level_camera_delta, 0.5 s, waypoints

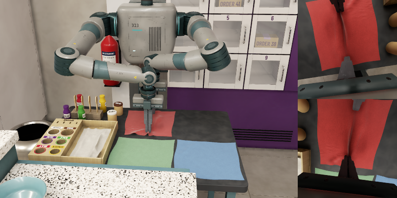R -7 718 1251, 0 100 0, 99 0 -12, 2. L 16 715 1430, 0 100 0, -99 0 12, 0. Base. Camera 731, 0 41 91, 100 1 0

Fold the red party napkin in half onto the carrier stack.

R502503500500500499498 L495488497500500500544 B500500500
